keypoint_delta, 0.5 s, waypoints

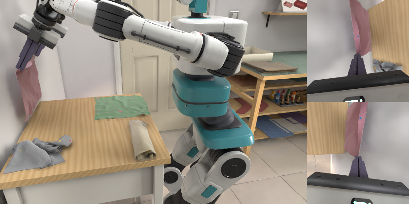R -516 212 995, -55 82 -13, -80 -57 -18, 2. L -467 212 776, -58 82 -4, 80 57 18, 1. Base. Camera 1270, 0 41 91, 100 0 0

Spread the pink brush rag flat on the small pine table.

R497500500491494498499499500 L496499498494497498501501500 B500500500
